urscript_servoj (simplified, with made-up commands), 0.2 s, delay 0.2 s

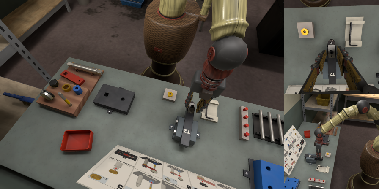R joints -29 33 15 80 0 52 19, 619 330 100, 0 0 -100, -17 99 0, 35. Torso joints 226. Base. Camera 952 273 630, -45 -25 -86, -46 89 -1
servoj([-0.5086, 0.5815, 0.2604, 1.3894, 0.0035, 0.9068, 0.3342])
rq_move(188)
set_torso([0.226])
set_base([0.000, 0.000, 0.0000])

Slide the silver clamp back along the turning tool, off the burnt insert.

servoj([-0.5081, 0.6014, 0.2613, 1.3895, 0.0033, 0.8878, 0.3516])
set_base([0.000, 0.000, 0.0001])
